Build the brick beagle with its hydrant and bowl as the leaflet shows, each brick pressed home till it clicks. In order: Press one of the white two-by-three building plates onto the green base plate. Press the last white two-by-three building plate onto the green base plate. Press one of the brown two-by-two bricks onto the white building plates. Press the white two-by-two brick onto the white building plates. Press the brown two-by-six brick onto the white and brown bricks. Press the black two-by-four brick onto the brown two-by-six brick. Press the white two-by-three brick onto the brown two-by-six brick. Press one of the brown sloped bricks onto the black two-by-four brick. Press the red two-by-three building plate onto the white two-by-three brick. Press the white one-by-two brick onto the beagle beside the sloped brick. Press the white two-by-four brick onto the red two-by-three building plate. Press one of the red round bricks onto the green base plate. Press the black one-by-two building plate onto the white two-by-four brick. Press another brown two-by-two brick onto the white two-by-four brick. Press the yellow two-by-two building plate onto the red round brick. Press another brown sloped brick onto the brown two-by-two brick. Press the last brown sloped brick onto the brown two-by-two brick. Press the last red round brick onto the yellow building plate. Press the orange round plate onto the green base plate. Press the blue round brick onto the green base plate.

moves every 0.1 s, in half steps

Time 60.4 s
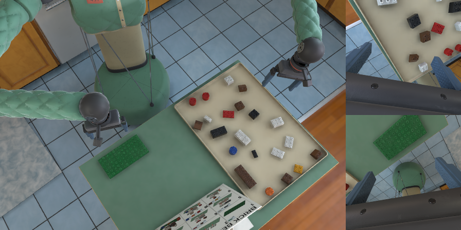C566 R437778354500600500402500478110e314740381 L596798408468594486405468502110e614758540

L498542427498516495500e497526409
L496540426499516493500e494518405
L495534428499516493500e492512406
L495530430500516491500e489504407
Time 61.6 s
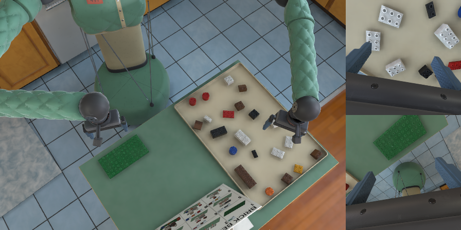C566 R437778354500600500402500478110e314740381 L596813364483599497407485535110e607755492

L503486460501510487500e477478439
L505486465499508488500e479478444
Re508502497 L502490470500508489500e479480449
L503484473500508489500e478478451
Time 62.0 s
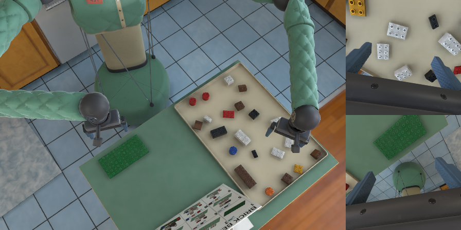C566 R437777354500600500402500478110e314739381 L598810355492600499410493542110e604750483

L502486477500506489500e479484453
L504486482500504491500e482488461
L500488485501504494500e483490466
L500492489500504496500e484490467
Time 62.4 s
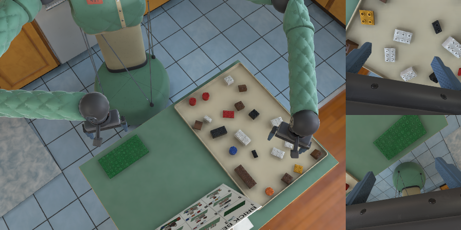C566 R437777354500600500402500478110e314739381 L598807350499600500411499546110e601746478

L501494494
hold
hold
hold
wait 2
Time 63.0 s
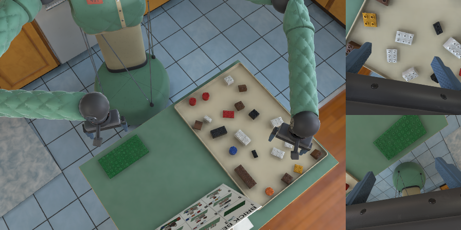C566 R437777354500600500402500478110e314739381 L599807349500600500412500547110e601745477

L495498502
L494498504
hold
hold
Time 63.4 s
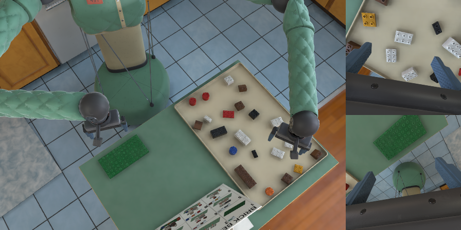C566 R437777354500600500402500478110e314739381 L598806349500600500412500547110e601745477

R494486517 L497518501501500498460
R491472533 L497538501501500498460
R487458549 L499554502500500500460
R485452557 L499556502500500500460
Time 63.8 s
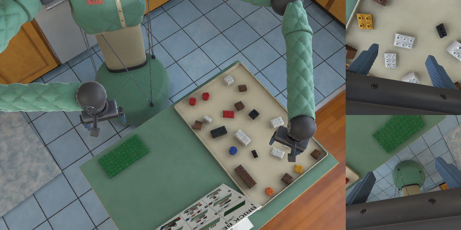C566 R435771362500600500402500478110e312737382 L599815349500600500412500547076e601748476

R483442567 L498556504501500498469e488518479
R480438572 L497546501
R481436575 L497532501498500499500
R481434577 L497524503
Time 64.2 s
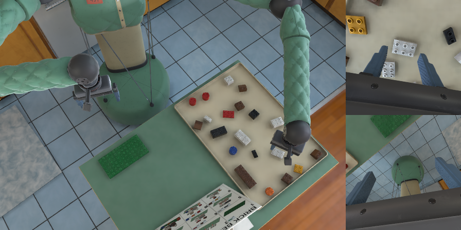C566 R432759375500600500402500478110e309730384 L598824349501600500412500547056e600751475

R481434575 L498510504
R481434577e492460512
R481434577 L497500501
R481436575
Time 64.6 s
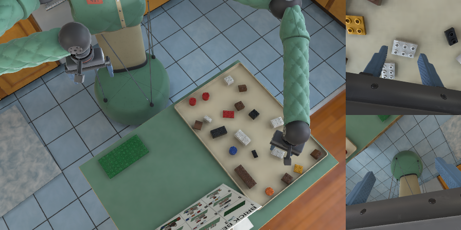C566 R428743393500600500402500478110e306721387 L599825349501600500412500547056e601752475

R481434575
R480436574e498456514
R482442569e488434527
R484450561e489434530
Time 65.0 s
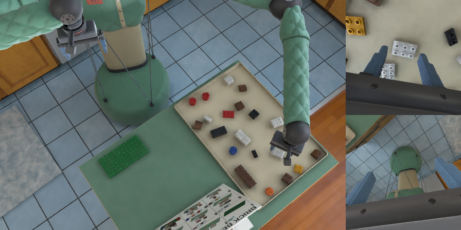C566 R424730408500600500402500478110e304709392 L598825349500600500412500547056e600752475

R488460547e494460517
R491470535e501480507
R494486519
hold
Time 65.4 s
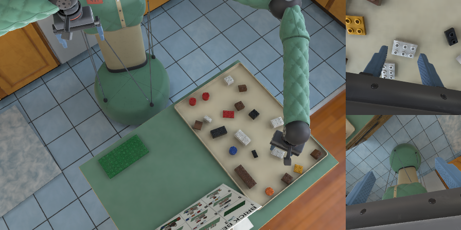C566 R423724414500600500402500478110e303702395 L599825349500600500412500547056e600752475

hold
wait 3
R496502505
hold
R494500504
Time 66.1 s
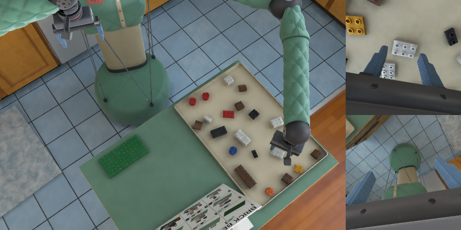C566 R422724414500600500402500478110e303703395 L599825349501600500412500547056e600752475

hold
R497502503
hold
L498506504
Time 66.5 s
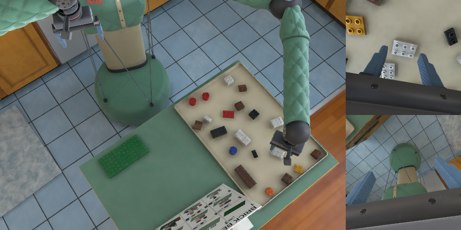C566 R422724414500600500402500478110e303703395 L598825349501600500412500547056e600752475

L498520505
L496528505499500502500
L497524503
L497514503500500500500
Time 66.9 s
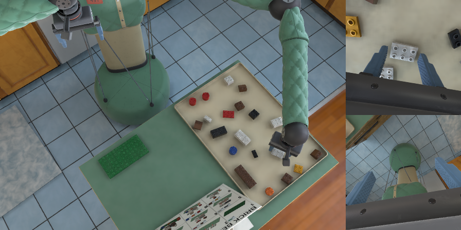C566 R422724414500600500402500478110e303703395 L598830350500600500412500547056e601754475

hold
L497500501
hold
hold
L498500504500500500460
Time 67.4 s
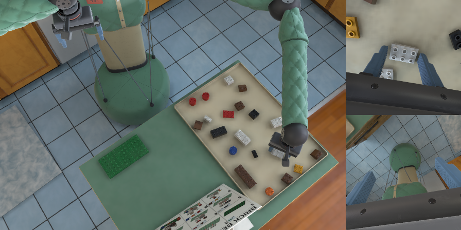C566 R422724414500600500402500478110e303703395 L598831350500600500412500547056e600755475

L498498504500500500460
L497498501500500500460
L497498501500500500460
L497500501500500500490
L499500502500500500490
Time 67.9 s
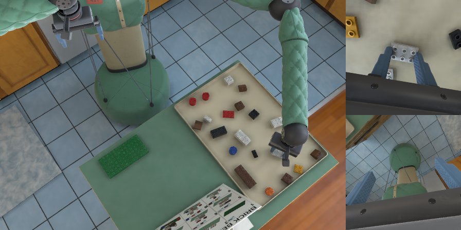C566 R422724414500600500402500478110e303703395 L598831350500600500412499547041e600755475

L497490501500500500490e492490488
L495468502
L481450503501498498500
L456448504500494500500
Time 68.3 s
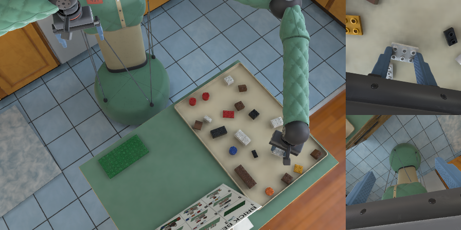C566 R422725414500600500402500478110e303703395 L597825350500600500411500546041e601751476

L429454503500490500500
L407470502500484500500
Re504506495 L394486501500480500500e485492471
L389494503500478500500e483490466
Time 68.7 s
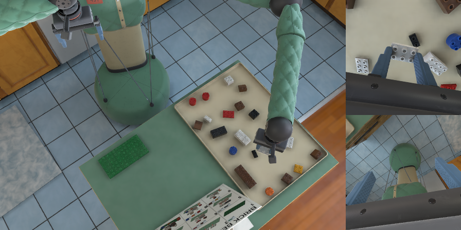C566 R422724414500600500402500478110e303703395 L579818350500600500407500536041e600749474

L391496503500478500500
L389498503500478500500
R498500504498500499500 L392500502499476502500e476500456
L392500502499476502500
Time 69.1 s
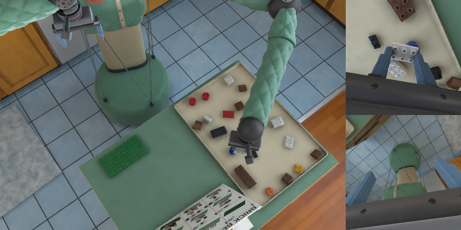C566 R422724414500600500402500478110e303702395 L558818350500600500402500522041e597748469

L389498503500476500500
L386498504502474501500e469500451
L388498504502474501500e464498444
L392498502500474500500e463496446
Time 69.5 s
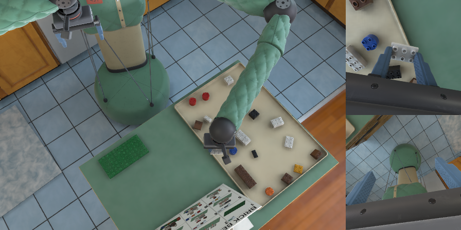C566 R422724414500600500402500478110e303702395 L532818350500600500400500500041e592747460

L391500503500474500500
L393498504499474502500
L393500504499476502500
L389500503500476500500e450496440
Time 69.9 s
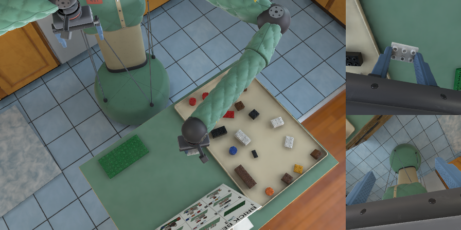C566 R422724414500600500402500478110e303702395 L508818350500600500402500480041e585747450

L392498502500476500500
L389498503500474500500
L391500503500476500500
L392500502500476500500e439498442
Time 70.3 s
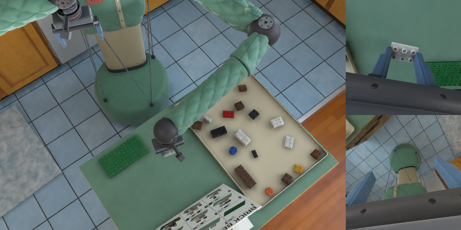C566 R422724414500600500402500478110e303702395 L485817350500600500407500463041e574747438

L389500503499476502500
L391500503499478502500
L397506504500480500500
L400512503500482500500e431504449
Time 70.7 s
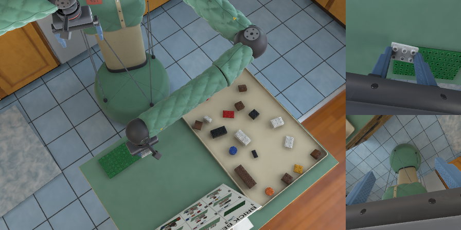C566 R422724414500600500402500478110e303702395 L461818350500600500415500448041e560747426

L420522503500488500500e438510457
L444532503500492500500
L468538503
L488538503
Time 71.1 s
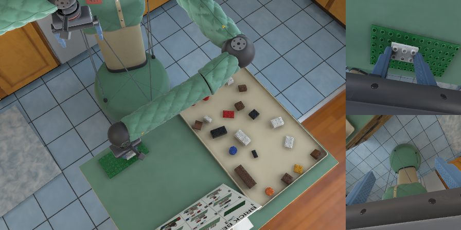C566 R422724414500600500402500478110e303702395 L448824350500600501419501442041e551749420

L499524502
R501500503 L501514503
L501508503
hold
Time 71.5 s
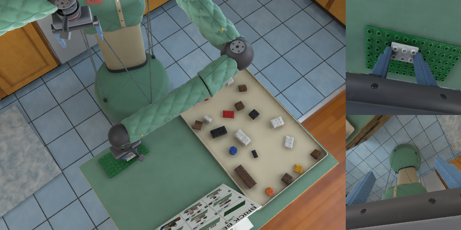C566 R422724414500600500402500478110e303702395 L448827350500600501419500442041e551752419

hold
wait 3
L503502503
L505502504
hold
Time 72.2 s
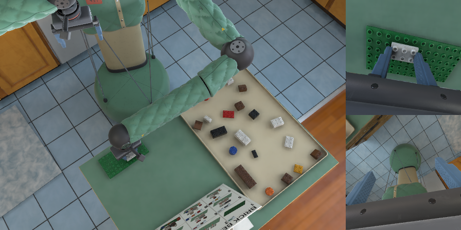C566 R422724414500600500402500478110e303702395 L448828350500600501419500442041e551752420

hold
hold
L498502504
L498504504
L498504504
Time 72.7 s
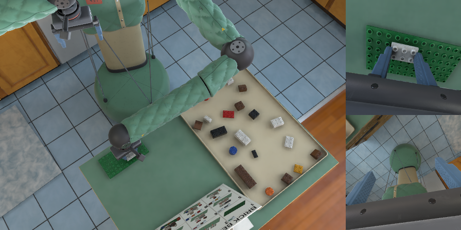C566 R422724414500600500402500478110e303702395 L448828350500600501419500442041e551752420

L500504504
L501504503
L501506503
L499506502499500502500
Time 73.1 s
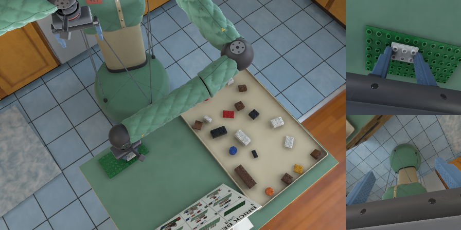C566 R422724414500600500402500478110e303702395 L448829350500600501419500442041e551753420

L501504503
L501504503
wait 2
L501508503
L501514503
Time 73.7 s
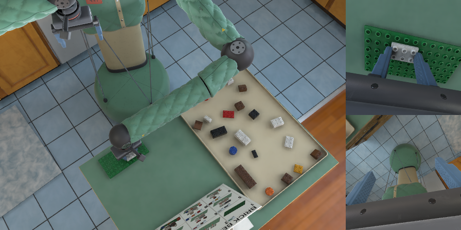C566 R422724414500600500402500478110e303702395 L448830350499600500419499442041e551753420

L501520503
L501524503e490506493
Re502506496 Le492506494
hold
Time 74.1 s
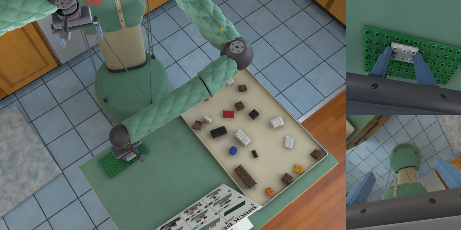C566 R422724414500600500402500478110e303703395 L448831350499600500419500442041e551753420

L501510503
L501504503
L501502503
hold
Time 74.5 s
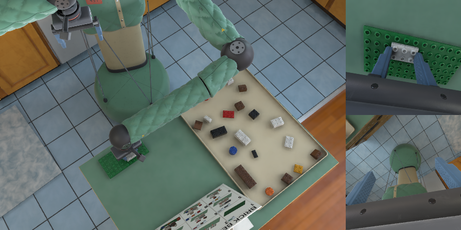C566 R422724414500600500402500478110e303702395 L448831350499600500419500442041e551753420

hold
hold
L501500503
L501498503500500500510
hold
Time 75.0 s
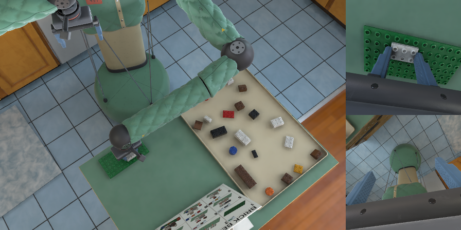C566 R422724414500600500402500478110e303702395 L448830350500600500419500442051e551753420

hold
hold
L501498503
L504480502
L512460503
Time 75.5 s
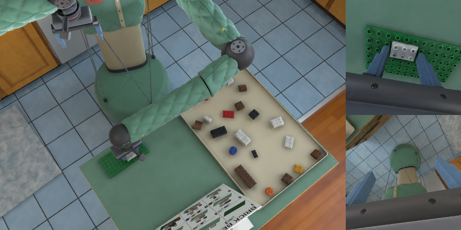C566 R422724414500600500402500478110e303702395 L448827350499600500419500442051e551752420

L540456505500498500500
L567466506500494500500e542484528
Re502508496 L592478506500492500500e556486541
L604486508500490500506e564492548
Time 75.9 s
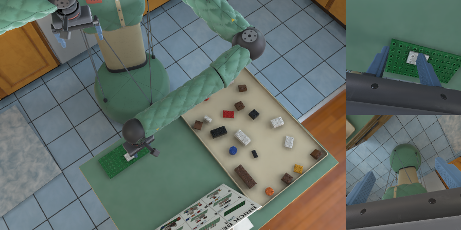C566 R422725414500600500402500478110e302701395 L464821351500600500421500438051e561747427

L608498509500490500500e561504549
L605494506500488500500e558500550
L606502508500488500500e556506551
L606500508500488500500e553504552
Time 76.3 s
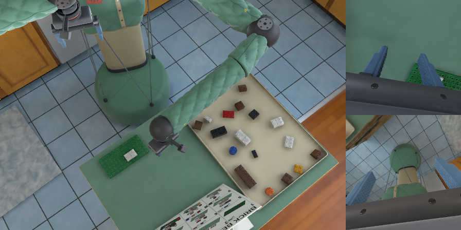C566 R422724414500600500402500478110e302702395 L487820353499600500427499432057e575747439

L608500509501486498500e548504550
L606498508501486498500e545500551
L604500508500488500500e541504549
L606500508500488500500e538506548
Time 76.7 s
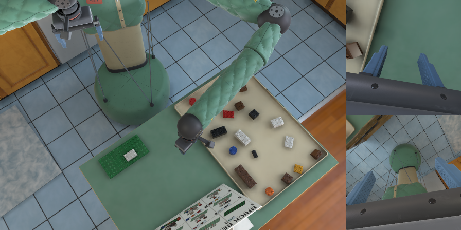C566 R422724414500600500402500478110e302702395 L510820354499600500434499425057e586747452

L604498508501486498500e534502546
L606500508501486498500e530500544
L607498507498486499500
L604498508498486499500
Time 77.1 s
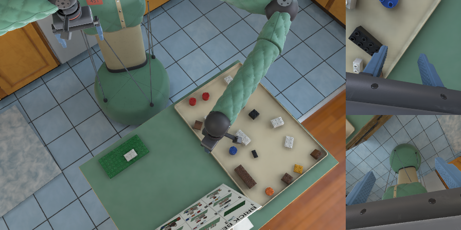C566 R422724414500600500402500478110e303703395 L534819356499600500442499418057e594747464

L604498508501486498500
L602500507501486498500e518500532
L602500507500486500500e515498529
L604498508500486500500e515502529
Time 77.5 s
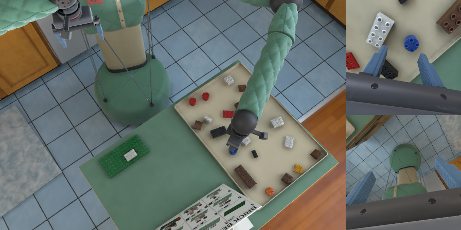C566 R422725414500600500402500478110e303702395 L556819357499600500451500413057e600747474

L605500510501486498500e513508525
L606498508498488499500e511500520
L604502508498488499500
L602494507498488499500
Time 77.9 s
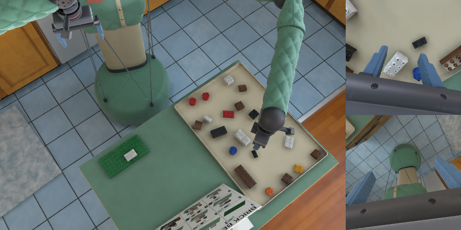C566 R422724414500600500402500478110e302701395 L580819359499600499460499408057e604748482

L605500510501488498500
L602500507501490498500e500502504
L598502507501490498500e499500497
L589506507498490499500e499506493
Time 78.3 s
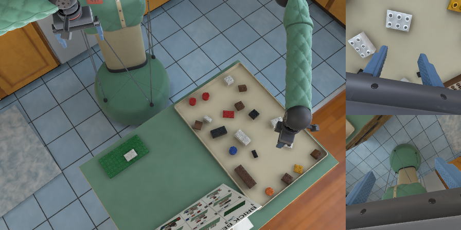C566 R422724414500600500402500478110e302703395 L602819361500600500467500406057e605749486

L574510505498494499500
L555520505
L527522503
L508522501
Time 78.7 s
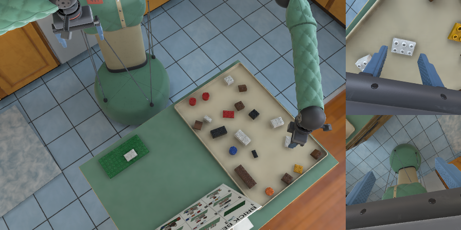C566 R422724414500600500402500478110e302703395 L612824361500600500469500405057e606750487

L499514502
hold
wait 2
L497500501
L496500500
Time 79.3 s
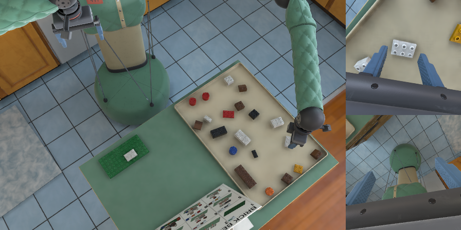C566 R422724414500600500402500478110e302703395 L612825361500600500469500405057e606751487

L494500499
L494498499
hold
hold
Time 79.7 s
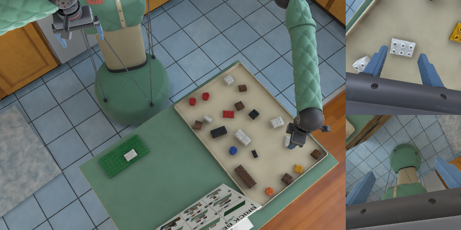C566 R422724414500600500402500478110e302703395 L611825361500600500469500405057e605751487

hold
L498516504500498500500
L498530505
L498530504
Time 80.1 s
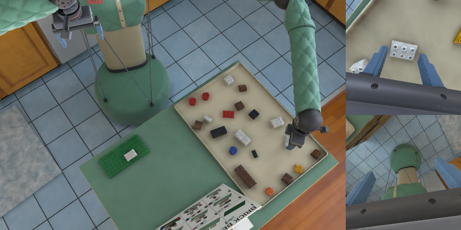C566 R422724414500600500402500478110e302703395 L611829361500600500469500405057e605752487

L497518501
L497510503
hold
hold
hold
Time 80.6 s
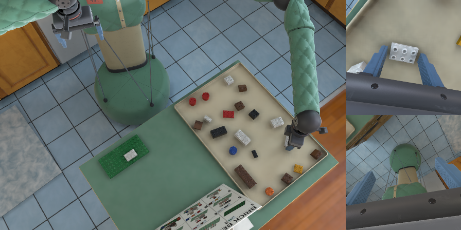C566 R422724414500600500402500478110e302703395 L611831361500600500469500405057e605753487

hold
hold
L499498502
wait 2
L497498501
hold
L497498501500500500460
L497500503501500498460
L497500503501500498460
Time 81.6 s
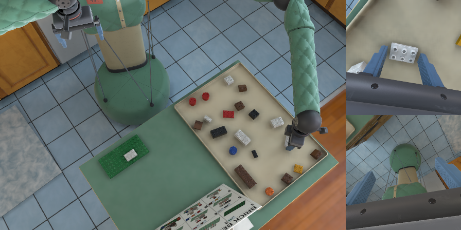C566 R422724414500600500402500478110e302703395 L611831361500600500469500405056e605753487

L497498501500500500460
L499498502500500500490
L499500502500500500490
L497496501500500500490
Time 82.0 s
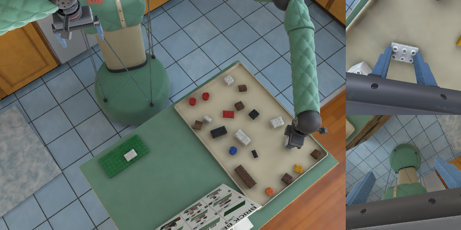C566 R422724414500600500402500478110e302703395 L612831361500600500469500405041e605753486

L495476502e496486485
L488454501
L465446500
L436452495500504500500
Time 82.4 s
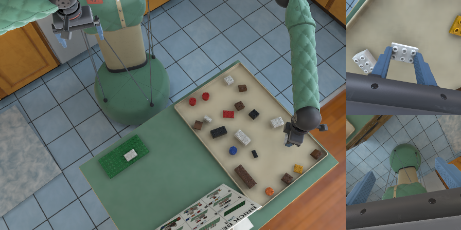C566 R422724414500600500402500478110e302702395 L607822361500600500469500405041e606750487

L412466491500508500500
L397480491500510500500e487490470
L387490488500510500500
L386496490500510500500
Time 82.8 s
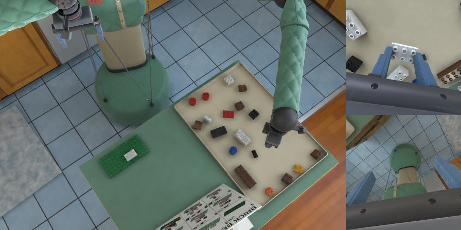C566 R422724414500600500402500478110e302703396 L585818358501600500462500407041e604748484

L390498490500510500500
L388500491499512502500e478500451
L390500490501512503500e477496450
L386498490500512500500e472496446
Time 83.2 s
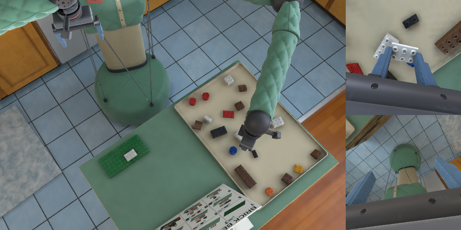C566 R422724414500600500402500478110e302702395 L561818355500600500455500411041e601747476

L386500490500512500500e468500440
L388498491500514500500e466502439
L387494488500514500500e464498438
L388500491500512500500e464500440
